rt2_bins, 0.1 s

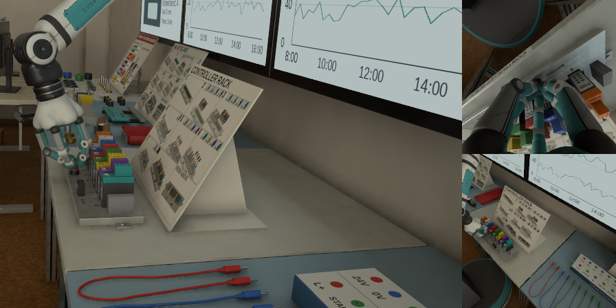R 192 36 823, 33 2 -95, 94 3 33, 11, tips 0 -11 145, 11 -2 147, 9 12 147, -9 12 147, -11 -3 146. Base. Camera 124 -1185 1160, 32 92 -24, 95 -31 9

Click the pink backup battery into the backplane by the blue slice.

0 129 128 126 128 128 128 255 128 128 128 128 128 128 128 128 128 129 128 128 128 128 128 128 128 128
